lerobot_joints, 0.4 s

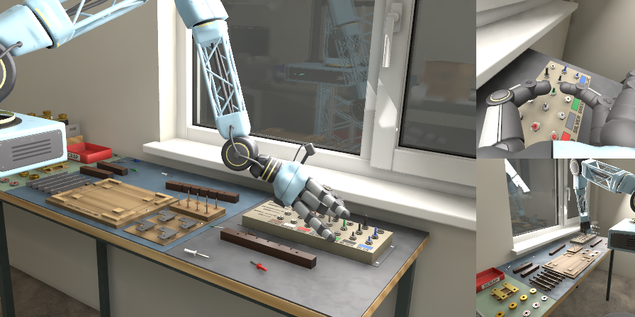R joints 18 59 -21 115 37 -47 97, 595 -557 78, 31 -85 -43, -93 -37 6, 14, tips 0 -20 158, 30 125 157, 0 17 160, -30 123 158. Torso joints 513. Camera -449 -945 509, 80 53 -27, 55 -83 2
{"j1.pos": 17.5, "j2.pos": 58.9, "j3.pos": -21.0, "j4.pos": 114.9, "j5.pos": 36.7, "j6.pos": -47.3, "j7.pos": 96.8, "grip.pos": 9, "thumb_x.pos": 0.0, "thumb_y.pos": -20.1, "thumb_z.pos": 157.6, "index_x.pos": 30.3, "index_y.pos": 125.1, "index_z.pos": 156.5, "middle_x.pos": 0.0, "middle_y.pos": 17.3, "middle_z.pos": 159.8, "ring_x.pos": -30.3, "ring_y.pos": 122.8, "ring_z.pos": 158.5, "t1.pos": 512.8}

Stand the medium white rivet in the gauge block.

{"j1.pos": 16.5, "j2.pos": 49.2, "j3.pos": -21.0, "j4.pos": 122.8, "j5.pos": 29.9, "j6.pos": -33.0, "j7.pos": 88.9, "grip.pos": 9, "thumb_x.pos": 0.0, "thumb_y.pos": -20.0, "thumb_z.pos": 157.6, "index_x.pos": 30.3, "index_y.pos": 124.9, "index_z.pos": 157.2, "middle_x.pos": 0.0, "middle_y.pos": 17.5, "middle_z.pos": 159.7, "ring_x.pos": -30.3, "ring_y.pos": 124.8, "ring_z.pos": 156.6, "t1.pos": 512.8}
